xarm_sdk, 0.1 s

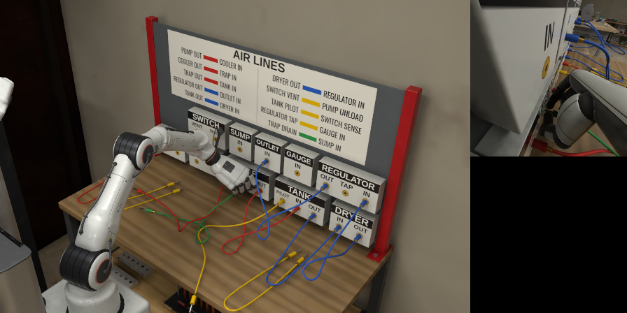R 829 22 61, 45 1 -89, 1 -100 0, 1, tips 24 49 153, 26 79 155, 9 64 90, -14 60 80, -31 59 73. Base. Camera -510 -989 1251, 66 53 -53, 62 -78 0
arm.set_servo_cartesian([828.8, 21.7, 61.5, -179.8, -27.1, 0.7])
arm.set_gripper_position(6)
arm.move_thumb(23.5, 49.2, 153.1)
arm.move_index(26.2, 79.2, 154.7)
arm.move_middle(9.0, 63.9, 89.6)
arm.move_ring(-14.3, 60.5, 79.7)
arm.move_little(-31.1, 58.7, 72.7)
base.move(0.0, 0.0, 0.0)

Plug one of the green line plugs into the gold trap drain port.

arm.set_servo_cartesian([827.5, 20.5, 61.3, -179.8, -27.0, 0.7])
arm.set_gripper_position(75)
arm.move_thumb(23.6, 45.2, 154.1)
arm.move_index(24.2, 90.2, 156.7)
arm.move_middle(9.0, 63.4, 94.7)
arm.move_ring(-14.4, 59.1, 84.0)
arm.move_little(-31.2, 57.3, 77.1)
